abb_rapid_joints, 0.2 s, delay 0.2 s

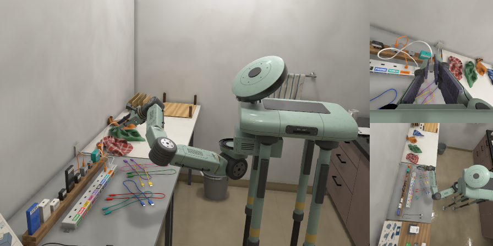R joints -38 106 68 111 -66 -74 88, 807 -216 1112, 78 -27 -56, -1 -91 43, 11. Torso joints 619. Base. Camera 281 1556 1734, 10 -94 -31, -99 -12 4
MoveAbsJ [-37.8,106.4,68.1,110.6,-65.5,-74.1,88.3], vmax, fine, tool0;
g_MoveTo 11.3;
Set_torso [618.5];
Set_base [0.0,0.0,0.0];

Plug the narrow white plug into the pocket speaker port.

MoveAbsJ [-27.8,104.8,81.6,100.3,-38.0,-68.6,77.4], vmax, fine, tool0;
g_MoveTo 0.0;
Set_torso [617.7];
